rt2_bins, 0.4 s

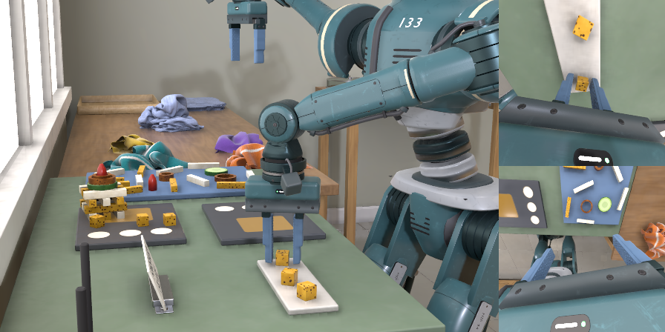R 285 -304 304, 0 0 -100, 0 -100 0, 110. L 486 225 27, -1 0 -100, 82 -57 -1, 32. Base. Camera 999 1126 382, -44 -87 -20, -89 45 0

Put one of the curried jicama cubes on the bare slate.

0 128 128 128 128 128 128 0 128 128 128 128 128 130 188 128 128 128
